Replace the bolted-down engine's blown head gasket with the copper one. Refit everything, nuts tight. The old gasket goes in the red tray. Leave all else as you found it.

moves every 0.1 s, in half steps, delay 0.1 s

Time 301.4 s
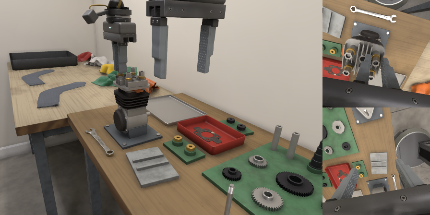C521 R512522341500600500416500446076e509436282 L476538412500600500437500578021e439427444

L499500503500380500500
L500500500500382500500e504516516
L500500500500382500500
L500498500500380500500
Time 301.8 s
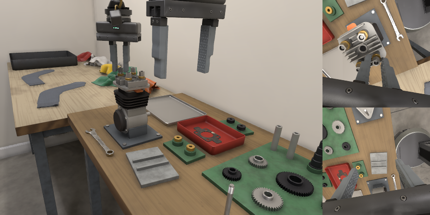C521 R512522341500600500416500446076e509436282 L476538412500600500400500503021e440431449

L500500500500380500500
L500500500500382500500e503516512
L498500501500382500500
L498498501500380500500
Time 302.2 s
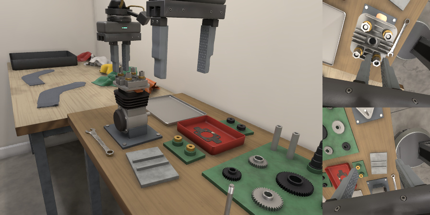C521 R512522341500600500416500446076e509436282 L476537412500600500433500426021e440435452

L499498498500380500500
L499500498500382500500
L500500500500382500500e504516509
L500500500500380500500
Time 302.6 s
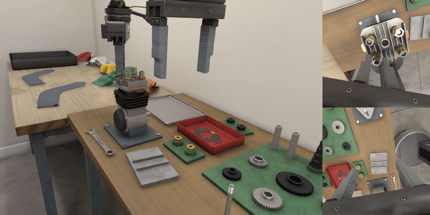C521 R512522341500600500416500446076e509436282 L476537412500600500514500401021e441440455

L500500500500382500500
L498500501500382500500
L500500500500382500500e504516505
L500500500501380502500
